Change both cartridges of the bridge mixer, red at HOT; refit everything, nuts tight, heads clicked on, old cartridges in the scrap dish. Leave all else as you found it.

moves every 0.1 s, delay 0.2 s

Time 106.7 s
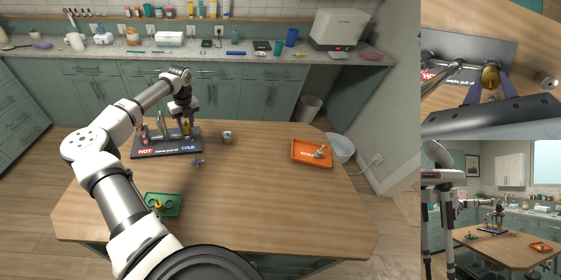C546 R475632396499600499592501539039e437575313 E496546

R500500500500531500500
R500500499500519500500
hold
hold
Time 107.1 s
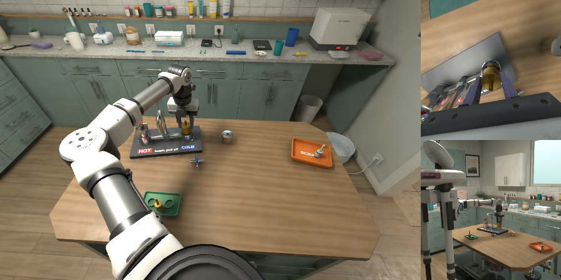C546 R475631396500600500599500484040e436575313 E496546

R500500500500502500514
hold
hold
hold
hold
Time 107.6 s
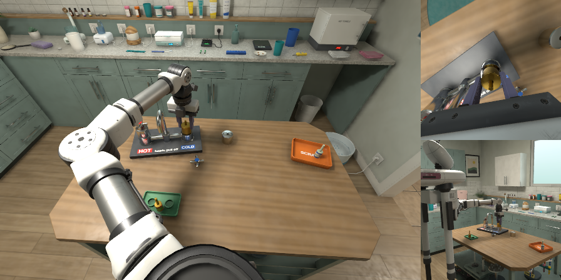C546 R475631396500600500597500477039e436575313 E496546

hold
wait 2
R500495500
R500489500
R500482500
